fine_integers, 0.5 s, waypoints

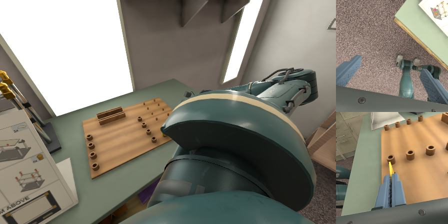R 233 -463 47, 48 77 -42, 84 -54 -1, 3. L 415 339 190, 0 0 -100, 0 -100 0, 110. Base. Head -64 38. Camera 67 -77 463, 34 -71 -62, -90 -44 0
23331,-46324,4673,-19966,-10884,-12747,256,41499,33923,19043,31412,7,-5,11000,0,0,0,-11173,6690

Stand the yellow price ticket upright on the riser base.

25069,-45035,7498,-19808,-11012,-12778,427,41500,33921,19044,31413,7,-6,11000,4,7,0,-11170,6691
